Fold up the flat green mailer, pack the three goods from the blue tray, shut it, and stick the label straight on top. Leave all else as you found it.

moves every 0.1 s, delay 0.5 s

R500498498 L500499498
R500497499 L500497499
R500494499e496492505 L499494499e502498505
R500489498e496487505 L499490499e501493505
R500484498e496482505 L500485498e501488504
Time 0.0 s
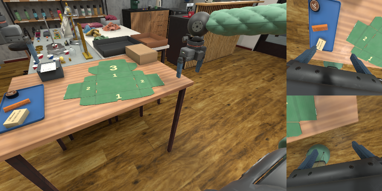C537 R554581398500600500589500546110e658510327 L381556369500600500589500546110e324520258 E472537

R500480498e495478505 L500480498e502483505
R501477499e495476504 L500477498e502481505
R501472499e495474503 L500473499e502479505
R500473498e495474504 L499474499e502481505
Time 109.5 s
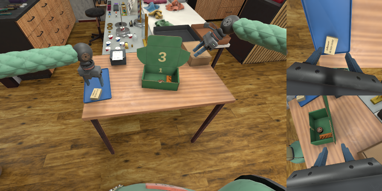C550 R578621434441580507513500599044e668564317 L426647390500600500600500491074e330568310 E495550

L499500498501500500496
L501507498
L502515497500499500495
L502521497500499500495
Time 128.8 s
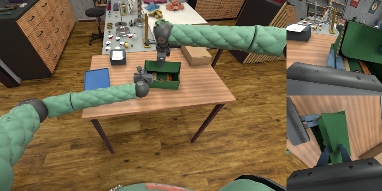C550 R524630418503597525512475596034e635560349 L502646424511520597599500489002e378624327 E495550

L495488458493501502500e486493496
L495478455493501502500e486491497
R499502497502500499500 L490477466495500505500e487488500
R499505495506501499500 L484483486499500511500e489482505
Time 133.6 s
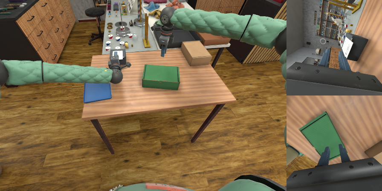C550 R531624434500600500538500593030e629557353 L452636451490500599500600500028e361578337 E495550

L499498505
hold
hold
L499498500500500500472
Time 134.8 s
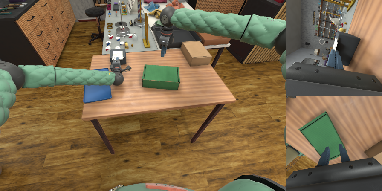C550 R531624434500600500538500593030e629557353 L451650462490500600500600500000e369586340 E495550

L499499500
L500498498
L500497496
L500493491
L501486485
L501478485e496492500
L501473488e497490501
L500473491e497490501
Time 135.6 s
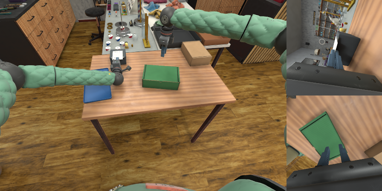C550 R531624434500600500538500593030e629557353 L451650462490500600500600500000e369586340 E495550

L500479493e499493501
L501485496
hold
hold
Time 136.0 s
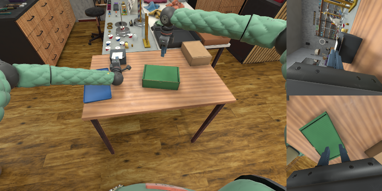C550 R531623434500600500538500593030e629557353 L452642456490500600500600500000e365582339 E495550

hold
hold
R499498498500504500500 L500487497
R499498499500509500500 L503476493
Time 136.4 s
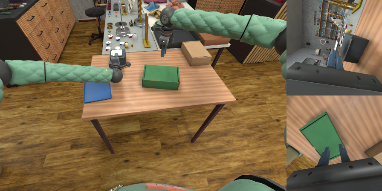C550 R531624434500600500538500593030e629557353 L452636455490500600500600500000e363579338 E495550

R500498499500514500500 L516473484500501500500e504490505
R500498498500517500500 L531480475499503500500e509492508
R500499498500519500500 L543488470498504500500e516499511
R500499499500520500500 L547496468498505500500e518505511
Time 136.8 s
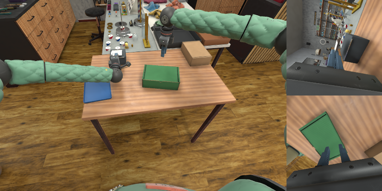C550 R531624434500600500538500592030e629557353 L452636455490500600500600500000e363578338 E495550

R500499500500519500500 L547500468498505500500e522510512
R499498499500519500500 L547501467498505500500e522509512
R499498498500520500500 L547500467497505500500e525508513
R499498498500520500500 L548500467498505500500e526509513
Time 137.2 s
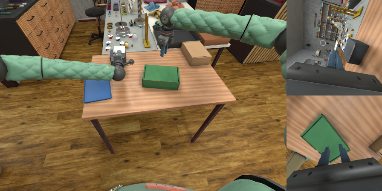C550 R531624434500600500557500582030e629557353 L461627447493501600500600499000e362574339 E495550

R499498499500519500500 L547500467498505500500e528510513
R499498499500519500500 L547501467498505500500e529509513
R499498499500519500500 L546501469498504500500e531510513
R499498499500519500500 L548502471497504500500e534514512
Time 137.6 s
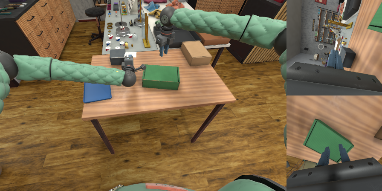C550 R530624434500600500578500562030e628557353 L481627434500505600500600495000e369575343 E495550

R499499499500519499500 L549507476497503500500e539514513
R498498498500520499500 L550511482497502500500e544515513
R499498498500519500500 L541511490498501500500
R499498499501519500500 L530509494498501500500
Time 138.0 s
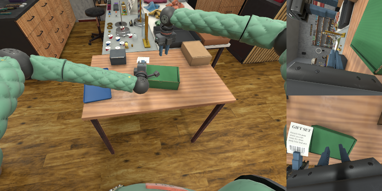C550 R530624434500600500593500538030e628558353 L501628420507508599499600492000e379578348 E495550

R499499499501516500500 L514505497
R498498498500511500500
R498497498500506500500 L499498499500500500500
hold
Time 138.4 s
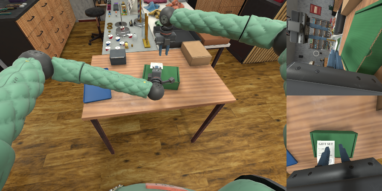C550 R530624434500600499600500510030e627558354 L522632412511512599499599488000e395583353 E495550

hold
hold
hold
R499510498500500500497e494506503 L499508499
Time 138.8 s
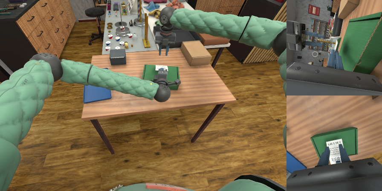C550 R530624434500600500599500490030e627558353 L527634411511514598498599486000e401586354 E495550

R499523497500500500493e492513504 L499517499
R499538496e491521504 L499524499500501500500
R499547496e491526503 L499525499
R499544496e492524502 L499520499
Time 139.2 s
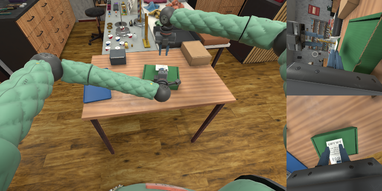C550 R530624434500600500599500489030e628558353 L527634411511514598498599486000e402586355 E495550

R499533497e491519503 L499510499
R500522498 L499504498
R500513499 L499499498500500500510
R499505499
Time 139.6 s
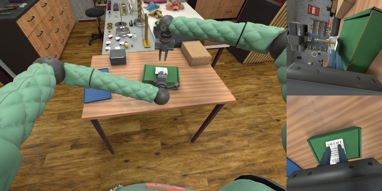C550 R530636434500600500599500489023e627562354 L527642411512514598498599486000e403590354 E495550

L499496499
hold
L500497498
hold
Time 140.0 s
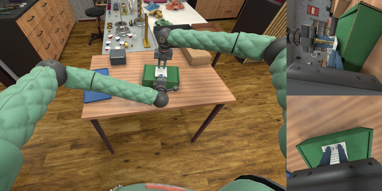C550 R530649433500600500599500489023e626569353 L527646411512514598498599486000e403593353 E495550

L499497496
L497498487499500500500e499501499
L496501476497500500490e497503498
L496514473494500500500e497509496
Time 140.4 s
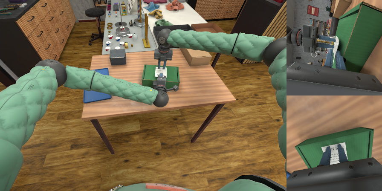C550 R530649433500600500599500489023e626569354 L527646412512514598498599486010e403593354 E495550

R499503498 L497527476491500501500e499515495
R499503493 L499524489492500501500e501512496
R498503487 L500515501e502508498
R497503478 L500504505499500500500e502502500
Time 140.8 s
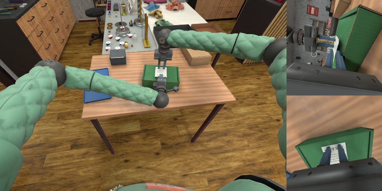C550 R530650433500600500599500489023e626570354 L527646408512515598498599485010e403593353 E495550

R496503471
R496503469
R495503469
R495503468
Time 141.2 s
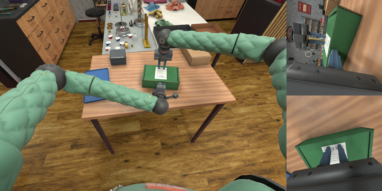C550 R530650432500600501599500489023e626570354 L526655401512525596497597475000e402597352 E495550

R495503468e505504496
R496503474e502504498
R497501480e501503499 L499498499
R499491487e500500500 L498494489
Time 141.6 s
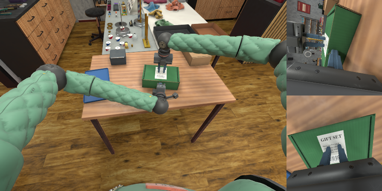C550 R529650422500600501599500489023e630570351 L526655402512525596497597475000e402597352 E495550

R502478492499500500511e503493499 L496487477500500500540
R514464491502500500500e514485492 L490474467502500500500
R528461485504500499525 L485464465504499500540
R538463481505500499500 L484463471504499499540e486489499
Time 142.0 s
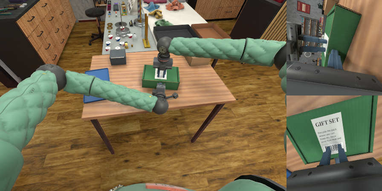C550 R527650412500600502599500489023e634570349 L526656402512526596497597475000e402597352 E495550

R541467480506500499519 L488470480503499499540e489489500
R543469480507500499500 L492482490502500500531
R541470481507500499508
R533475484505500499500
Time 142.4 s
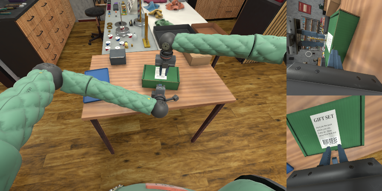C550 R534638407501600504599500489043e642563343 L523646390512523597497597477018e398594351 E495550

R524481488503500499500 L499499499
R512489493502500500500
hold
hold
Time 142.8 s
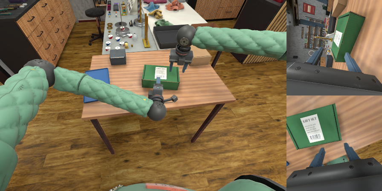C550 R549627400501599513599500489070e655559332 L519638385512521597497598479070e394591352 E495550

hold
R500499499
hold
hold
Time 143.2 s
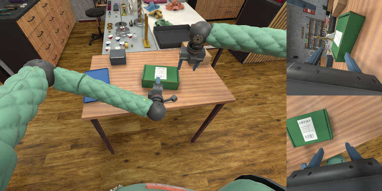C550 R558621396502598517599500489070e664556321 L519638385511521597497598479070e394591352 E495550

hold
hold
hold
R499498499
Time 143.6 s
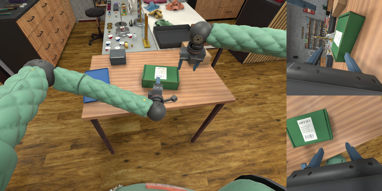C550 R558621396502598517599500489070e665556321 L519638385511521597497598479070e394591351 E495550

hold
hold
hold
hold
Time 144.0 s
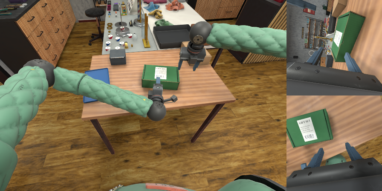C550 R558621396502598517599500489070e665556321 L519638385511521597497598479070e394591351 E495550

hold
hold
hold
hold
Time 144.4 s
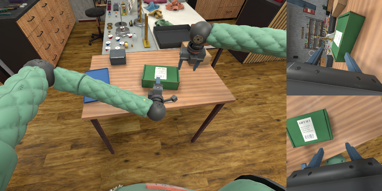C550 R558621396502598517599500489070e665556321 L519638385511521597497598479070e394591351 E495550

done
